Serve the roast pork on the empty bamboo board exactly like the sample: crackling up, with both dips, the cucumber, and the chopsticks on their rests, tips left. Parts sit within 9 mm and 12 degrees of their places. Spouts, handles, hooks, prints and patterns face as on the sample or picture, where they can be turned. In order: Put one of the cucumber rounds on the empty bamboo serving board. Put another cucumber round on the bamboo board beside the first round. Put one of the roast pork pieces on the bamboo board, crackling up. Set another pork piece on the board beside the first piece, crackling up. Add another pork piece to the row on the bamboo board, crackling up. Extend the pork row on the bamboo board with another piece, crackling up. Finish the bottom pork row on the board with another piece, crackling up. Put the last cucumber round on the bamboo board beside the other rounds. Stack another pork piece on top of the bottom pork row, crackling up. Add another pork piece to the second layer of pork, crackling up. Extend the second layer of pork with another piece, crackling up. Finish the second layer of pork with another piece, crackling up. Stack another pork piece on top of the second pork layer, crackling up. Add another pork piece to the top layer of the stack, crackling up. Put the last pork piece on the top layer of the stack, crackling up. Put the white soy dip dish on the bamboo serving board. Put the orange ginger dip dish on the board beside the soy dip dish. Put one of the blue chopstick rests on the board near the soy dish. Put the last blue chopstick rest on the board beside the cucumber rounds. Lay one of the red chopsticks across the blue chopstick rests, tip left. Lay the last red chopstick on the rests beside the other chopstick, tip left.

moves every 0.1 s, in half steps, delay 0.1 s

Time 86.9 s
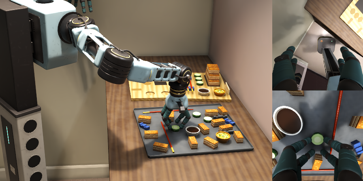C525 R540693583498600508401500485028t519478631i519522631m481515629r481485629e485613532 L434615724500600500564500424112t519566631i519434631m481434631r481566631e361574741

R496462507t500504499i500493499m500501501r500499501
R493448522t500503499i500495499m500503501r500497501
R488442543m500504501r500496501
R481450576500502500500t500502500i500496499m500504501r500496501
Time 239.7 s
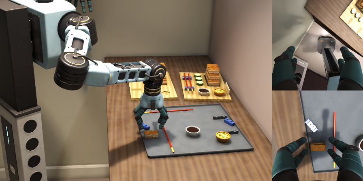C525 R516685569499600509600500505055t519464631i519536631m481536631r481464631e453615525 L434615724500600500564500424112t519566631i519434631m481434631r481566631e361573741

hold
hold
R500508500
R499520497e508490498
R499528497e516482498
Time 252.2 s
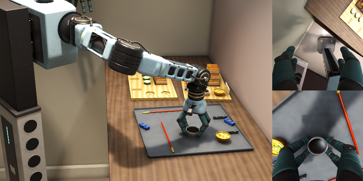C525 R556691570500600500407500536040t519472631i519528630m481528631r481472631e493608536 L434615724500600500565500424112t519566631i519434631m481434631r481566631e361573741

Rt500499500i500501500m500495500r500505500
Rt500502500i500498500m500497500r500503500
Rt500505499i500492498m500493498r500507498
R498496499t500506499m500493498r500507498
R497490501r500508498
R496474502i500493499
R496460507500502500500
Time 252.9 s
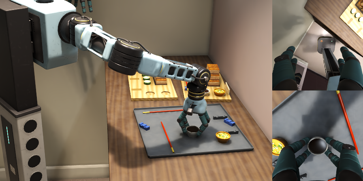C525 R556690570500600500407500536036t519474631i519526630m481525631r481474631e493608536 L434615724500600500564500424112t519566631i519434631m481434631r481566631e361573741

R488450521
R478448543m500493498
R466456573500502500500t500506499i500491498m500491498r500509498
R455468600i500490498m500490498r500510498
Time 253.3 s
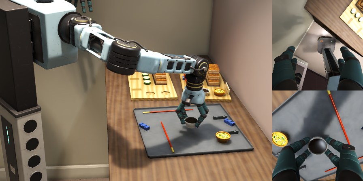C525 R554682575500600500407500537036t519474631i519526631m481525631r481474631e491608535 L434615724500600500564500424112t519566631i519434631m481434631r481566631e361573741

R446482620500502500500t500507498i500489497r500511497
R441492631500502500500
R439498635502504501500m500490497
R438500636502504501500
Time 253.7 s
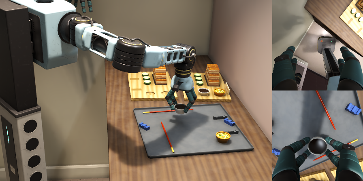C525 R545679596501600499408501539035t519475630i519526631m481525631r481475631e495607538 L434615724500600500565500424112t519566631i519434631m481434631r481566631e361573741

R437500638502504501500
R437498638502504501500e572498577
R437498638e573494589
R438498636502504501500
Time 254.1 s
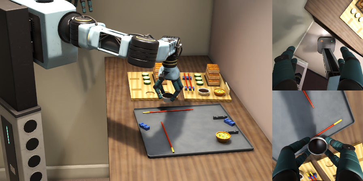C525 R534679620500600500409500541035t519474630i519526631m481525631r481475631e507608549 L434615724500600500564500424112t519566631i519434631m481434631r481566631e361573741

R440502633
R442506627502504501500
R448510610
R458512588
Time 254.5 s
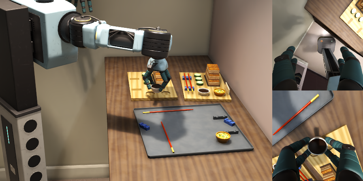C525 R524680644500600499410500543035t519474630i519526631m481525631r481475631e518607567 L434615725500600500564500424112t519566631i519434631m481434631r481566631e361573741

R472510556
R484506531
R492502512
Rt500503500i500493499m500493499r500506499
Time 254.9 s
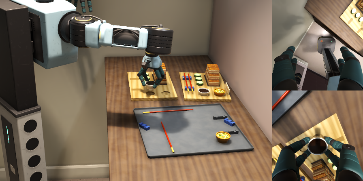C525 R520682654500600500410500544035t519474630i519526631m481525631r481475631e521608579 L434615725500600500564500424112t519566631i519434631m481434631r481566631e361573741

hold
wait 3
R499498497
hold
R499500497
